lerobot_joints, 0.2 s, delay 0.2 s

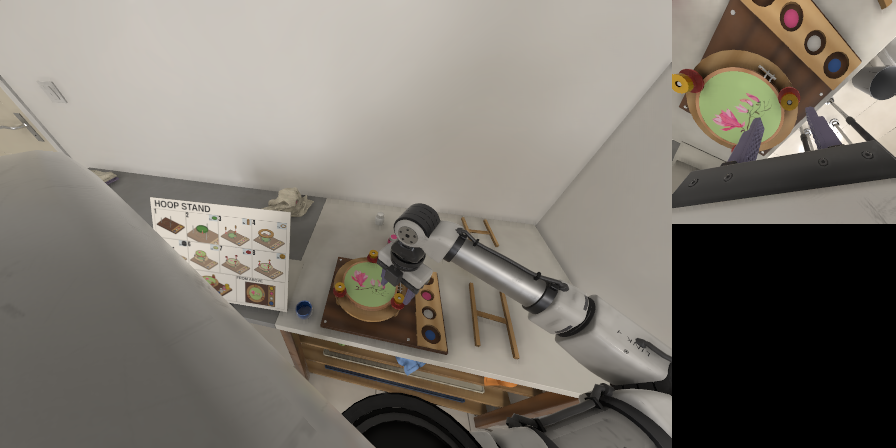R joints 47 88 -83 134 93 -97 98, 568 116 140, 1 -1 -100, -20 -98 1, 59. Torso joints 649. Base. Camera 236 51 646, 58 45 -68, 61 -79 0
{"j1.pos": 46.7, "j2.pos": 88.1, "j3.pos": -83.1, "j4.pos": 133.7, "j5.pos": 92.8, "j6.pos": -96.7, "j7.pos": 98.4, "grip.pos": 54, "t1.pos": 649.0, "forward.pos": 0.0, "left.pos": 0.0, "turn_left.pos": 0.0}

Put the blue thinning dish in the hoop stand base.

{"j1.pos": 32.1, "j2.pos": 89.9, "j3.pos": -82.0, "j4.pos": 135.6, "j5.pos": 95.2, "j6.pos": -96.4, "j7.pos": 85.7, "grip.pos": 62, "t1.pos": 648.2, "forward.pos": 0.2, "left.pos": -0.1, "turn_left.pos": 0.0}
